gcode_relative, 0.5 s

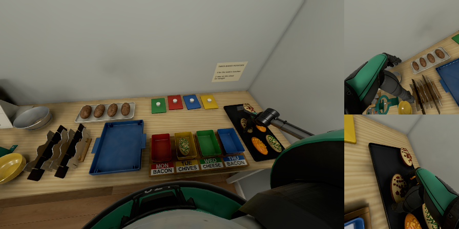R 359 -527 43, -1 -1 -100, 66 -75 0, 46, tips 15 5 124, 15 86 125, 7 45 63, -10 43 56, -22 42 51. L 445 400 484, -1 0 -100, -100 0 1, 96, tips 15 12 123, 21 -106 124, 4 -106 125, -13 -107 122, -28 -104 102. Base. Head -12 50. Camera 80 -16 609, 62 -13 -77, -21 -98 0

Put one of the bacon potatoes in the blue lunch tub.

T1 G91 G1 X-29.0 Y64.0 Z55.4 A0.1 B0.2 C2.3 S30.5
